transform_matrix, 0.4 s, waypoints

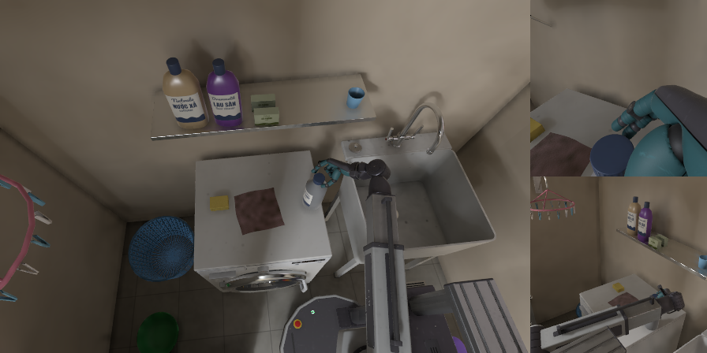R 95 -669 238, 68 20 -70, 28 -96 0, 57, tips 15 12 122, 24 83 123, 6 84 123, -8 31 79, -18 33 70. Camera 350 -155 1243, -3 -48 -88, -99 10 -2
matrix: 0.676 0.283 0.680 0.095 0.196 -0.959 0.204 -0.669 0.710 -0.005 -0.704 0.238; gripper: 0.057; thumb: 0.015 0.012 0.122; index: 0.024 0.083 0.123; middle: 0.006 0.084 0.123; ring: -0.008 0.031 0.079; little: -0.018 0.033 0.070

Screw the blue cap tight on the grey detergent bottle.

matrix: 0.670 0.287 0.685 0.095 0.198 -0.958 0.208 -0.669 0.715 -0.004 -0.699 0.239; gripper: 0.053; thumb: 0.015 0.014 0.122; index: 0.024 0.081 0.123; middle: 0.006 0.080 0.123; ring: -0.008 0.031 0.078; little: -0.018 0.033 0.071
